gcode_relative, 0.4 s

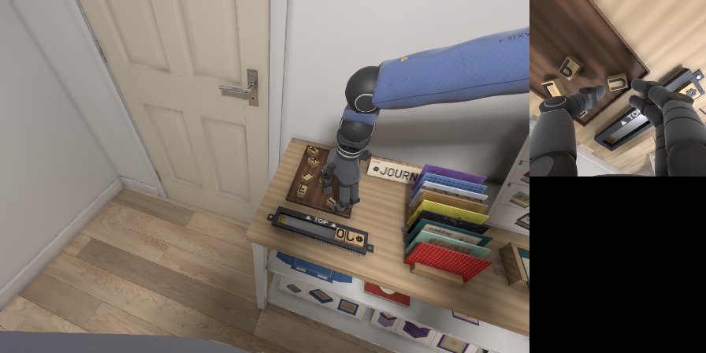R 652 45 56, 0 0 -100, -68 -73 0, 42, tips 0 -33 176, 15 32 178, -15 31 178. Base. Camera 129 31 664, 61 29 -73, 43 -90 0

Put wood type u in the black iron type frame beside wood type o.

G91 G1 X0.1 Y0.9 Z-15.6 A-0.4 B-0.1 C0.0 S41.9
